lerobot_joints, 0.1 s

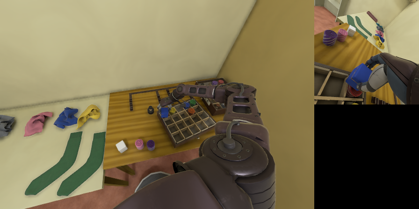R joints 52 68 -80 85 117 -42 -68, 447 -303 959, 0 1 -100, 48 88 0, 44, tips 13 10 105, 20 68 105, 6 67 106, -8 35 47, -18 35 43. Torso joints 827. Base. Camera 116 -43 1547, 54 -32 -78, -52 -85 0
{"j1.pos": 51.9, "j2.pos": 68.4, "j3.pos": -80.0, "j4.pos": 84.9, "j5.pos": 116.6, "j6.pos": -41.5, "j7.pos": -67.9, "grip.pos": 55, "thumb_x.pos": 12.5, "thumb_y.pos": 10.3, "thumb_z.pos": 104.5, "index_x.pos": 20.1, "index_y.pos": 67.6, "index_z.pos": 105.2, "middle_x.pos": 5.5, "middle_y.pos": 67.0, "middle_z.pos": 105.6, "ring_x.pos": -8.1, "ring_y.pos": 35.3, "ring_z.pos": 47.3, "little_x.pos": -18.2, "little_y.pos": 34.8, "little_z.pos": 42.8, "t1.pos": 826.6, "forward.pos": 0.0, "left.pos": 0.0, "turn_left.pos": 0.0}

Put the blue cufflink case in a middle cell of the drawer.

{"j1.pos": 46.0, "j2.pos": 73.9, "j3.pos": -75.9, "j4.pos": 81.0, "j5.pos": 126.4, "j6.pos": -50.1, "j7.pos": -88.1, "grip.pos": 36, "thumb_x.pos": 12.5, "thumb_y.pos": 21.6, "thumb_z.pos": 103.4, "index_x.pos": 19.8, "index_y.pos": 63.4, "index_z.pos": 104.9, "middle_x.pos": 5.4, "middle_y.pos": 59.9, "middle_z.pos": 104.4, "ring_x.pos": -8.2, "ring_y.pos": 34.7, "ring_z.pos": 47.9, "little_x.pos": -17.7, "little_y.pos": 34.0, "little_z.pos": 43.4, "t1.pos": 826.6, "forward.pos": 0.0, "left.pos": 0.0, "turn_left.pos": 0.0}
